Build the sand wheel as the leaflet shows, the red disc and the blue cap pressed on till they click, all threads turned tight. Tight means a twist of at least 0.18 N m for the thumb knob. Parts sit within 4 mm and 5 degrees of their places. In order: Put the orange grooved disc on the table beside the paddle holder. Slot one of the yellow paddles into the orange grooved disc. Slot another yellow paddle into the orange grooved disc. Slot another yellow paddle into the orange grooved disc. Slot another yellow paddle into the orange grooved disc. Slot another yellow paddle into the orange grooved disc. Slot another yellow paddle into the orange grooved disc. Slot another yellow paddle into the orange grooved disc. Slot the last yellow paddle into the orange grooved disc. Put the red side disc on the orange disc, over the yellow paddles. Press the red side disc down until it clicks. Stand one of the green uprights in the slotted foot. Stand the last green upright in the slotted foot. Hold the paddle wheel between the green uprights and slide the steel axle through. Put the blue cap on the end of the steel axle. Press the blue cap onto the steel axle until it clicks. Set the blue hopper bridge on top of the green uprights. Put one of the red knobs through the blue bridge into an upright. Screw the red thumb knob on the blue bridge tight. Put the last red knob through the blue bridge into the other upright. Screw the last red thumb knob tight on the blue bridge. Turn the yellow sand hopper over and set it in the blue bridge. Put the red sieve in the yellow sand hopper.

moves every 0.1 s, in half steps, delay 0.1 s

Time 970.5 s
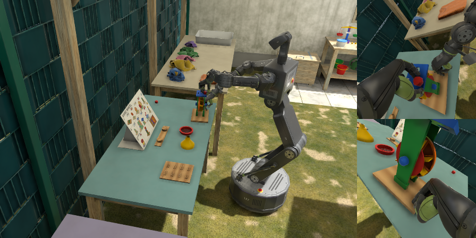C531 R569806812495595469403488479000t521544580i518544622m506544575r490540566l478538560e656727855 L562756793499600500559500420036t515479624i524428625m507428625r490460566l479461560e584689700

Ri494510503 L501498504500412500500
Ri494509503 L501500504500404500500e482488581
Ri494508502 L501500504500398500500
Ri495507502 L501498502500396500500e491492598
Ri495506502 L502500501500396500500e498492600
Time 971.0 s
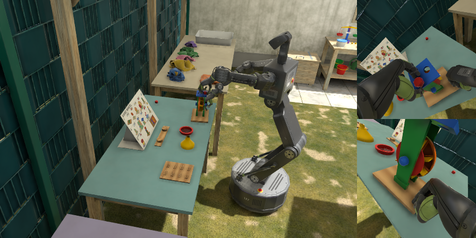C531 R569806812495595469403488479000t521544580i518544622m506544575r490540566l478538560e656727855 L562756793499600500600501491036t515479624i524428625m507428625r490460566l479461560e580687717

Ri495507503 L502498501500398500500e503496595
Ri497502501 L502498501498402499500
Ri496504502 L502500501498414499500e505512567
Ri497503501 L503500503500438500500e508498545
Ri497502501 L502498501500460500500
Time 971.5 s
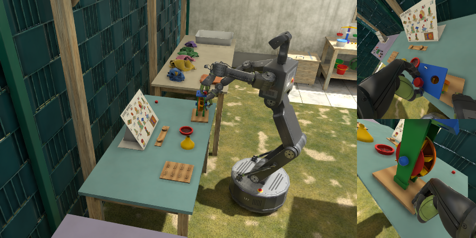C531 R568806812495595468403488479000t521544580i518542622m506544575r490540566l478538560e656727855 L562756793499600500568500573036t515479624i524428625m507428625r490460566l479461560e580687739

Ri498501500
L502500501500496500500
Ri498500500
hold
Ri499500500
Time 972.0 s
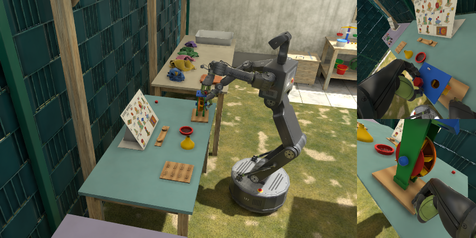C531 R568807812495595469403488479000t521544580i518541621m506544575r490540566l478538560e656727855 L562756794499600500554500584036t515479624i524428625m507428625r490460566l479461560e581687743

Ri499499500
hold
Ri499499499
hold
hold
Ri499499500
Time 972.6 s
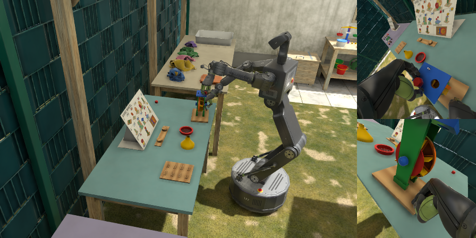C531 R568807812495595469403488479000t521544580i518541621m506544575r490540566l478538560e656727855 L562756794499600500554500584036t515479624i524428625m507428625r490460566l479461560e581687743

hold
Ri499498499
Ri500498499
hold
hold
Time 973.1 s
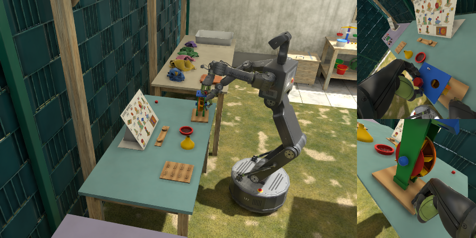C531 R568807812495595469403488479000t521544580i518541621m506544575r490540566l478538560e656727855 L562756794499600500554500584036t515479624i524428625m507428625r490460566l479461560e581687743

hold
hold
hold
hold
hold
L504498499t500495500i500505500m500505500
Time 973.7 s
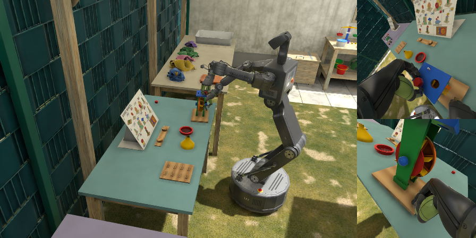C531 R568807812495595468403488479000t521544580i518541621m506544575r490540566l478538560e656727855 L562756794499600500554500584036t515479624i524428625m507428625r490460566l479461560e581687743

hold
Lt500495500i500506500m500505500
L502498501500502500500t500496500i500506500m500505500
L504498501500514500500t500496500i500506500m500505500
L502498501500530500500t500496500i500506500m500505500
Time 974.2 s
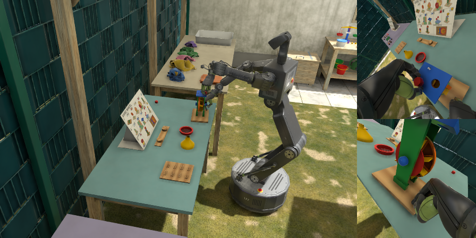C531 R568807812495595468403488479000t521544580i519541621m506544575r490540566l478538560e656727855 L562756793499600500554500584024t515474624i524434626m507434625r490460566l479461560e581687743

L502498499500554500500t500499500i499502500m500501500
L502498499500574500500t500492498i499504499m500503499r500500499l500500499e497484451
L502498499500586500500t501485495i499507497m499505497r500500497l500500497
L502498501500592500500t501481495i499509497m499507497l501500497
L502498501500596500500t500483495r500500497e501498419
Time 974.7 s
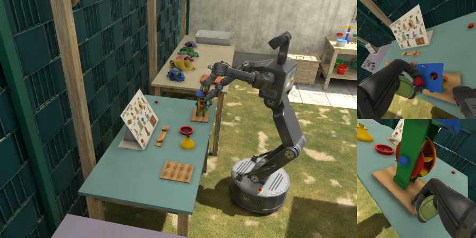C531 R568807812495595468403488479000t521544580i519541621m506544575r490540566l478538560e656727855 L562756793499600500590500543020t516472624i524436626m506437625r490460565l479461558e580684732

L502498501500600500500t500483495i498511497m500507498r500500497l501499497
L502498499500598500500e510506406
L502498499500594500500r500500497l500500498
Ri499499499 L502498501500584500500r500499497l500500498
L502498499500574500500e514508444
